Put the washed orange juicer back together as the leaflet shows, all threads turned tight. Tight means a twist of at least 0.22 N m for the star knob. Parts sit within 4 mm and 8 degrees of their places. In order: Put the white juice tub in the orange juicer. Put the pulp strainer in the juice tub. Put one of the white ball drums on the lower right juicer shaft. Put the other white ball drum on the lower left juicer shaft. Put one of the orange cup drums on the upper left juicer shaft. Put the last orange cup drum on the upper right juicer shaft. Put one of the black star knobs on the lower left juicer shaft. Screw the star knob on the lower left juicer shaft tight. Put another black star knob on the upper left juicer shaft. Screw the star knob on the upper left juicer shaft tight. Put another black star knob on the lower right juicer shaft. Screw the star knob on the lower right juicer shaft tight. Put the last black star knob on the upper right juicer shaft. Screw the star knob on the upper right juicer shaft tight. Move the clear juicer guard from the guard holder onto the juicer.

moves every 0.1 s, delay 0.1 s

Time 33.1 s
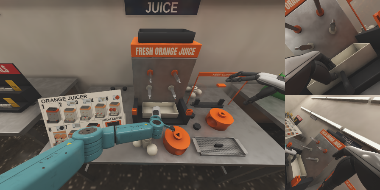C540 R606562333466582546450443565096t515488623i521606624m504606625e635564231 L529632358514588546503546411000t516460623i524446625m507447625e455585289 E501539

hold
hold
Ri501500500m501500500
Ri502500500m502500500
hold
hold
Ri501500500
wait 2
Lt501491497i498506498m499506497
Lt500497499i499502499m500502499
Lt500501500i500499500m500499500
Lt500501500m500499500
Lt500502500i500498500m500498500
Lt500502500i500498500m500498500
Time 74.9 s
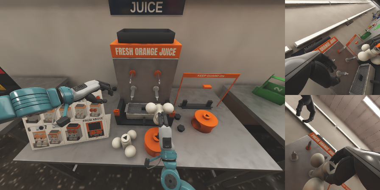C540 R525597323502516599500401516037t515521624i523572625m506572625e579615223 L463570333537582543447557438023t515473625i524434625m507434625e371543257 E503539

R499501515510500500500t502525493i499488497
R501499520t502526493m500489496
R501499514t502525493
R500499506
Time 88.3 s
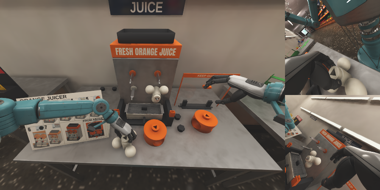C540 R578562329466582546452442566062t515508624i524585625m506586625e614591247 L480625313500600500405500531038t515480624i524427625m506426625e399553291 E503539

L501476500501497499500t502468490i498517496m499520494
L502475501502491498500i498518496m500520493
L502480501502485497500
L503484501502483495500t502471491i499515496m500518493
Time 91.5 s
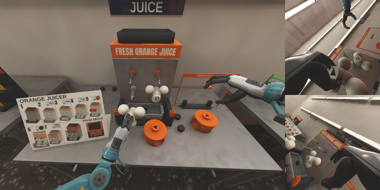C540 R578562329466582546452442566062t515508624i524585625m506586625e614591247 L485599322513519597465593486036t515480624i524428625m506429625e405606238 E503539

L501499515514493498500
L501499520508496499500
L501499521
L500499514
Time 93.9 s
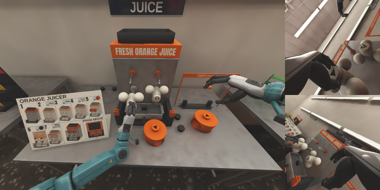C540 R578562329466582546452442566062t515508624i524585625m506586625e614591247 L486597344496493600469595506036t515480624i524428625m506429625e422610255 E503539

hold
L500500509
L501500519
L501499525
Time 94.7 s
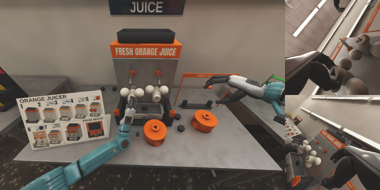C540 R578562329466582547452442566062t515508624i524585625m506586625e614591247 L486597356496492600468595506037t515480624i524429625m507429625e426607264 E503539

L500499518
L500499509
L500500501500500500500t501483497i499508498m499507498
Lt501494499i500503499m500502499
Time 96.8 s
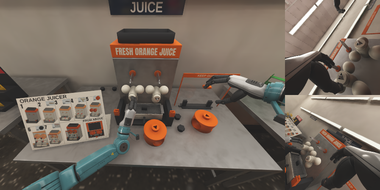C540 R578562329466582547452442566062t515508624i524585625m506586625e614591247 L487598350498501600468595499061t515491624i524415625m507415625e424608259 E503539

L511505488483504501500
L513506489482505501500
L514506490482505501500
L514506492483505501500
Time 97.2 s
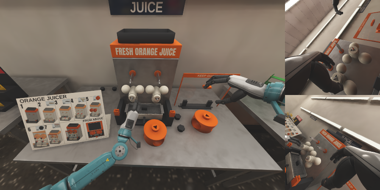C540 R578562329466582547452442566062t515508624i524585625m506586625e614591247 L493602345504526596466591477061t515491624i524415625m507415625e422611251 E503539

L514505493483505502500
L514506493483505502500
L515506493483506502500
L515506493482506503500
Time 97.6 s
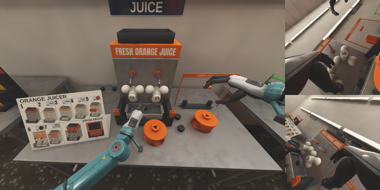C540 R578562329466582547452442566062t515508624i524585625m506586625e614591247 L499605341510550586461582457061t515491624i524415625m507415625e425613248 E503539

L514506494482505503500
L514506494482505503500
L514506494482505504500
L514505494482505504500
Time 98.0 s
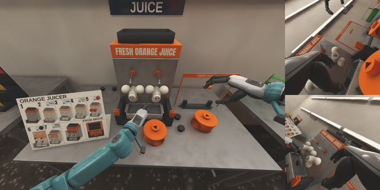C540 R578562329466582547452442566062t515508624i524585625m506586625e614591247 L505608338513571570454566441061t515491624i524415625m507415625e424610256 E503539

L514504495482505504500e506488527
L514504495482505504500e508488527
L513504495482505505500
L513504495483505505500
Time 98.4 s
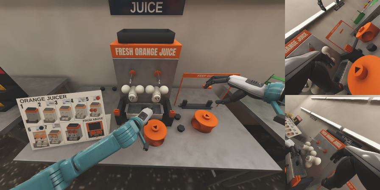C540 R578562329466582547452442566062t515508624i524585625m506586625e614591247 L511611335512587548445546430061t515491624i524415625m507415625e428605267 E503539

L513503495483505505500
L513504495482505505500
L513504495482504505500
L513503495483504505500
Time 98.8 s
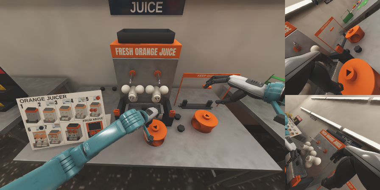C540 R578562329466582547452442566062t515508624i524585625m506586625e614591247 L516613331507597523437522426061t515491624i524415625m507415625e435601276 E503539

L512502495485504505500
L510502496487503504500
L507502497491502503500
L503501499496501501500
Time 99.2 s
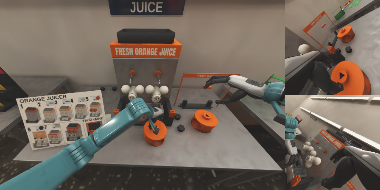C540 R578562329466582547452442566062t515508624i524585625m506586625e614591247 L521614329501600502432502426061t515491624i524415625m507415625e443596282 E503539

hold
L500500500500500500500
hold
L500500500
L499502500
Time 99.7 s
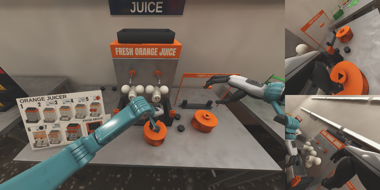C540 R578562329466582547452442566062t515508624i524585625m506586625e614591247 L521614328500600500432500427061t515491624i524415625m507415625e444595283 E503539

L499510500
L500519499
L500522499499500500500
L500520500t500497500i500503500m500503500
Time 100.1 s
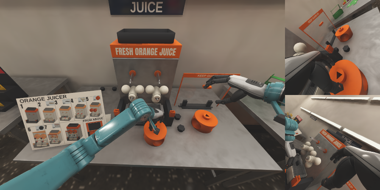C540 R578562329466582547452442566062t515508624i524585625m506586625e614591247 L521618328500600500432500427061t515491624i524415625m507415625e444597282 E503539

L500513500500501500500t500491500i500509500m500508500
L500505500t500488500i500512500m500512500
L500501500t501497500i500502500m500501500
Lt501487498i499506500m499506499
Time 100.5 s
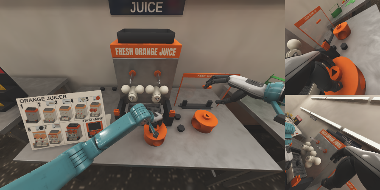C540 R578562329466582547452442566062t515508624i524585625m506586625e614591247 L521624328500600500431500427047t515484625i524423625m507422625e443598280 E503539

Lt502475494i498512498m499511497
Lt503466489i498518496m499518495
Lt503469490m500514496
Lt503467489i498519496m500515495
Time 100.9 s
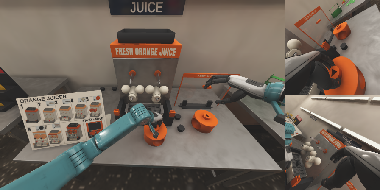C540 R578562329466582547452442566062t515508624i524585625m506586625e614591247 L521624328500600500431500427036t515477624i524426625m506427624e443599280 E503539

L500498500m500515495
L500488500500499500500
L500476500502499499500
L498470498506496495500
L494473496509493492500
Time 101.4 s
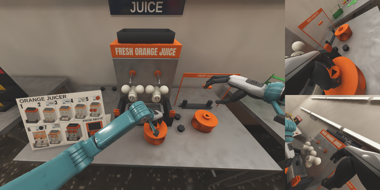C540 R578562329466582546452442566062t515508624i524585625m506586625e614591247 L521618328501600502432502426036t515478624i524426625m506427625e443598281 E503539

L491477495511492491500
L490479495513492491500t503468489i498518495
L490481495513491491500
L489482495513491491500
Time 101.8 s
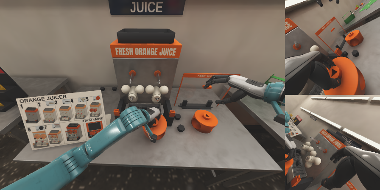C540 R578562329466582546452442566062t515508624i524585625m506586625e614591247 L518608327513597520444524421036t515478624i524426625m506427625e438601276 E503539

L488482495514492492500
L487482495514492492500t504469490i498517496m500514496e485509483
L487483495515492492500
L487483495515492492500
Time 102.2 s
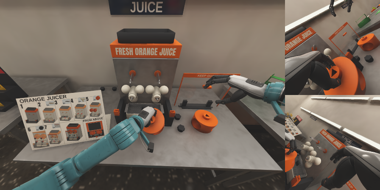C540 R578562329466582546452442566062t515508624i524585625m506586625e614591247 L513601326522589541458546422036t515478624i524427625m506427625e432606268 E503539

L486483495515492493500
L486482495515492494500t503470490i499516496m500513496
L485483495516493494500t503471490
L485483495516493494500t503471491
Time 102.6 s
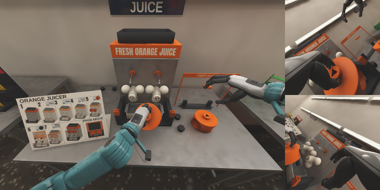C540 R578562329466582546452442566062t515508624i524585625m506586625e614591247 L507593324524575562473566430036t515478624i524427625m506427625e428610259 E503539

L485483495516492495500i498515496
L485483496516492495500e493504481
L484483496517492496500e492503483
L484482496517493496500t503472492m499512496e493502483
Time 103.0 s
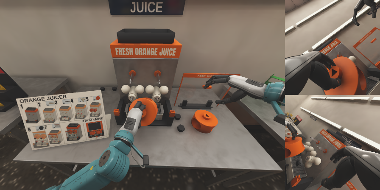C540 R578562329466582547452442566062t515508624i524585625m506586625e614591247 L500585323522557580485582445036t515478624i525427625m506427625e425612250 E503539

L484482495517493496500e493502485
L484483496518493497500
L484484497518493498500
L484484498518493498500
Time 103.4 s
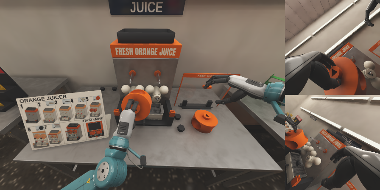C540 R578562329466582546452442566062t515508624i524585625m506586625e614591247 L493577322515534593494594466036t515479624i525427625m506428625e422613244 E503539

L485484499518493498500
L487486501517494498500t503471491
L489488508516495499500
L492491515513495499500
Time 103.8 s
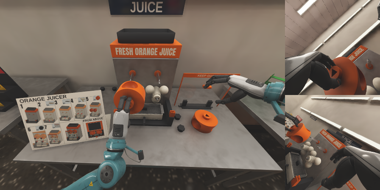C540 R578562329466582547452442566062t515508624i524585625m506586625e614591247 L487571322507510599499599490036t515479624i525427625m506428625e419612243 E503539

L496495520508497499500t503470490
L499497520
L500498514
L500499506
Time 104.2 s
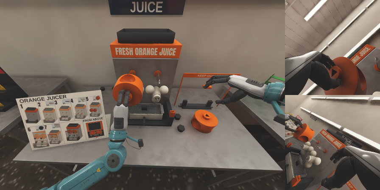C540 R578562329466582546452442566062t515508624i524585625m506586625e614591247 L485569330504501600500600499036t515478624i525427625m505428625e420611249 E503539

hold
hold
hold
hold
L501500506503499500500
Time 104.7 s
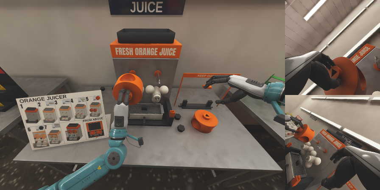C540 R578562329466582546452442566062t515508624i524585625m506586625e614591247 L485569331504501600500600499036t515478624i525427625m505428625e420611250 E503539

L501501512504498500500
L501500515
L500498514
L500499513501500500500i497515496m501513495
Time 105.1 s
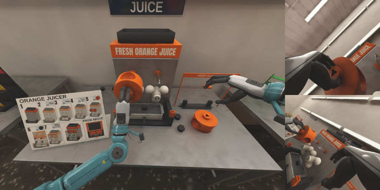C540 R578562329466582546452442566062t515508624i524585625m506586625e614591247 L486569336502498600500600502036t515478624i525427625m505428625e422610253 E503539

L500499513
L500499513
L500499511
L500499507t504468489i498516496
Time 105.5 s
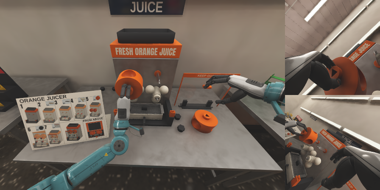C540 R578562329466582546452442566062t515508624i524585625m506586625e614591247 L486569342502498600500600502036t515479624i524427625m507428625e423609256 E503539

hold
hold
L501499500
hold
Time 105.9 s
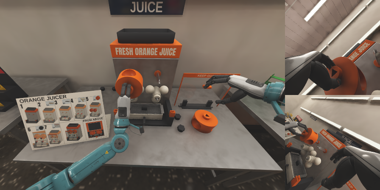C540 R578562329466582546452442566062t515508624i524585625m506586625e614591247 L486569343502498600500600502036t516479624i524427625m507428625e423609258 E503539

L500499500
L500499501t503469490
L500499509
L500499518
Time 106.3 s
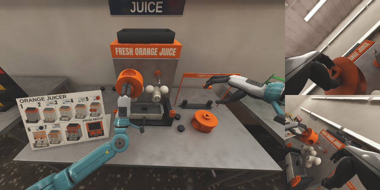C540 R578562329466582546452442566062t515508624i524585625m506586625e614591247 L486569344502498600500600502036t515479624i524427625m507428625e424609258 E503539

L500499524
L501499526
L501499527
L501499526
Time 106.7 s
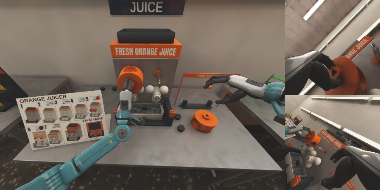C540 R578562329466582546452442566062t515508624i524585625m506586625e614591247 L486569354502498600500600502036t515479624i524427625m507428625e426607264 E503539

L500499523
L500499518
hold
Lt502477494i499512498m499509497
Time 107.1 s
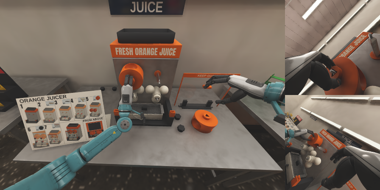C540 R578562329466582547452442566062t515508624i524585625m506586625e614591247 L487569363502498600500600502036t515479624i524427625m507428625e429604270 E503539

L500500500t501492499i500504499m500503499
Lt500501500i500499500m500499500
Li499499500
Lt501501500i499498500m500498500
Lt500501500i500497500m500497500
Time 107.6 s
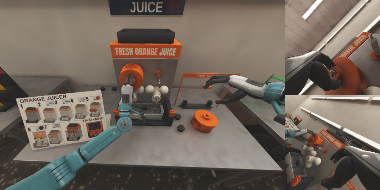C540 R578562329466582547452442566062t515508624i524585625m506586625e614591247 L486569363502497600500600503040t515482624i524426625m507427625e429604270 E503539

Lt500505500i500494500m500494500
Lt500508500i500492500m500492500
Lt500508500i500494500
Lt500507500
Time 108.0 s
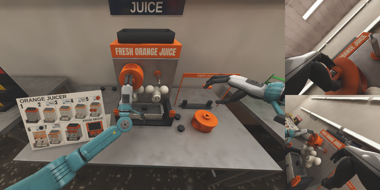C540 R578562329466582547452442566062t515508624i524585625m506586625e614591247 L486568363502497600500600503049t515486624i523421625m507421625e429604270 E503539

hold
hold
R501501501499501500500 L500500499
R505510505496504499500 L500500488t500501500
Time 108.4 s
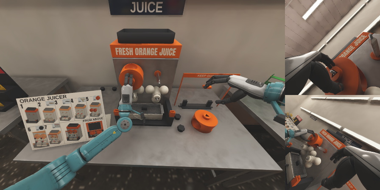C540 R578562329466582547452442566062t515508624i524585625m506586625e614591247 L486569363502497600500600503058t515491624i524418625m507418625e429604270 E503539

R510520510493508498500 L499500475499500500500t500498500
R514527512490511498500 L498498470496500500500t500497500e490508481
R517530513489513498500 L497496473492499501500e493508480
R517532514488514497500 L495495482487498502500t500498500e499508483
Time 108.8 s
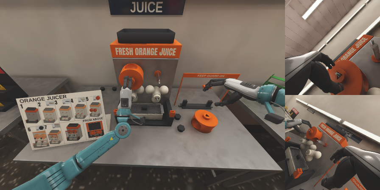C540 R582570333472586542458450576062t515508624i524585625m506586625e615591246 L486569355502500600500600500058t515491624i524418625m507418625e426607265 E503539

R517532513488515497500 L494494491483497502500e504506489
R517531513489515497500 L493493497482498502500
R518531513489514497500 L492492498482499503500
R518531513489514497500e494503508 L490492499482499503500
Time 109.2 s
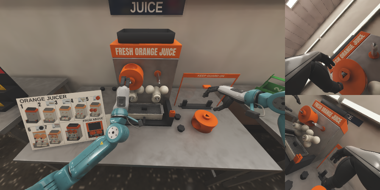C540 R589584338483594531474466590062t515508624i524585625m506586625e615591246 L483567350499523597498597477056t515489624i524418625m507418625e427609260 E503539

R517531513490515497500 L489493500482500503500
R516532513490515497500 L488493501482501503500
R517532513489515497500 L487493500482502503500
R517532513489514497500 L486493500482503503500
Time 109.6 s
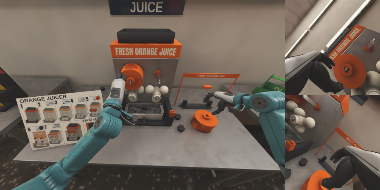C540 R597598343492598518494482598062t515508624i524585625m506586625e612592250 L478565349497547588494588452056t515489624i524418625m507418625e426606266 E503539

R516531512490514497500 L484493501482504503500
R514527510492513497500 L481493501482505503500
R512521508493510497500 L478494500483506503500
R507512505496506498500 L474495497484509502500
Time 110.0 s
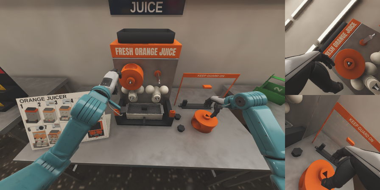C540 R605611348498600504514497599062t515508624i524585625m506586625e609592256 L471562349499569573486572432056t515489624i524418625m507418625e422599275 E503539

R503505502 L470495495485511501500
L467496492488513500500
R500500500 L464498490490515499500
L462500488493517497500
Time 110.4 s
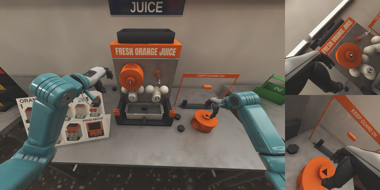C540 R607614349500600500519500598062t515508624i524585625m506586625e608592258 L459561346507582556473556421056t515489624i524418625m507418625e410591277 E503539

L462501486496518496500
L462502484499518495500
L462502483501518495500
L467502485502515495500
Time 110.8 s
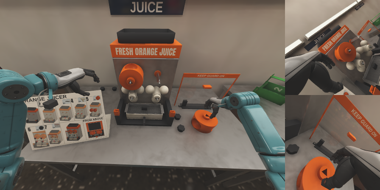C540 R607614349500600500519500598062t515508624i524585625m506586625e608592257 L443561340524585547456552427056t515489624i524418625m507418625e395589264 E503539

L475502488502511496500
L486502492501506498500
L495501497500503499500
hold
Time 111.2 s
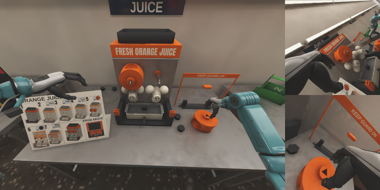C540 R607614349500600500519500598062t515508624i524585625m506586625e608592257 L432562335536582544448557437056t515489624i524418625m507418625e391591255 E503539

hold
L500500500
hold
R500502500
R500510500500501500500
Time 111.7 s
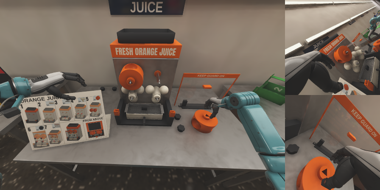C540 R607614349500600500519500598062t515508624i524585625m506586625e608592258 L432562335537582544447557437056t515489624i524418625m507418625e391591255 E503539

R501518499
R501522499500501500500
R501520499500501500500t500504500i499497500m500497500
R500512499t500510500i499491500m500492500
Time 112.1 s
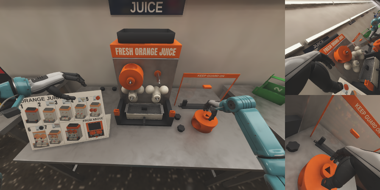C540 R607621349500600500521500598062t515508624i524585625m506586625e607594256 L432562335537582544447557437056t515489624i524418625m507418625e391591255 E503539

R500505499t500513500i500488500m500488500
R500501500t500506500i500493500m500492500
Rt501508499m500497499
Rt501519496i499492498m500493498
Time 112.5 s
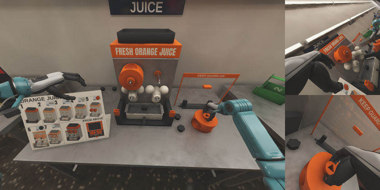C540 R607624348500600500521500598042t515518624i524575625m506575625e606595255 L432562335537582544447557437056t515489624i524418625m507418625e391591255 E503539

Rt503532491i498486497m500487496
Rt503531490i498484496m500486496
Rt503532489i498482496m499484495
R500498500
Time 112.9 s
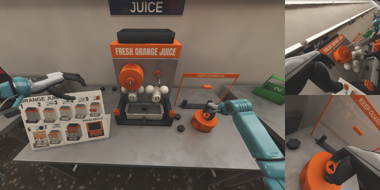C540 R607624348500600500521500598036t515523624i524574625m506574624e606595255 L432562335537582544447557437056t515489624i524418625m507418625e391591255 E503539

R499487500
R497475499501501499500
R491468497507504498500
R482467493511507496500
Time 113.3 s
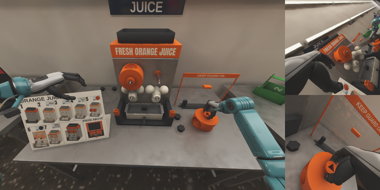C540 R606619348500600501522499598036t515523624i524574625m505574624e607594255 L432562334537582544447557437056t515489624i524418625m507418625e391591255 E503539

R475470490514508495500
R472473489515508495500
R469475488515508495500
R467475487516507494500
